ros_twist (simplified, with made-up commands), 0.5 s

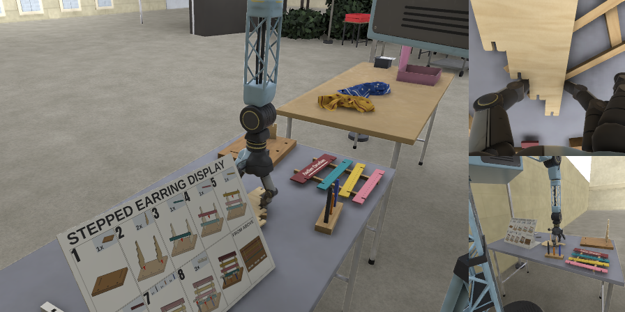R 581 203 25, 2 2 -100, 91 41 3, 64, tips 0 -45 176, 30 122 158, 0 42 178, -30 122 158. Base. Camera -296 690 662, 81 -39 -44, -43 -90 1

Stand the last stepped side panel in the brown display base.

twist: {linear: {x: -0.004, y: 0.007, z: 0.038}, angular: {x: 0.05, y: 0.02, z: 0.00}}
gripper: {position: 0.047}
thumb: {thumb_x: 0.000, thumb_y: 0.005, thumb_z: 0.001}
index: {index_x: 0.000, index_y: -0.028, index_z: 0.021}
middle: {middle_x: 0.000, middle_y: -0.007, middle_z: 0.001}
ring: {ring_x: 0.000, ring_y: -0.028, ring_z: 0.021}
cmd_vel: {linear: {x: 0.000, y: 0.000}, angular: {z: 0.000}}
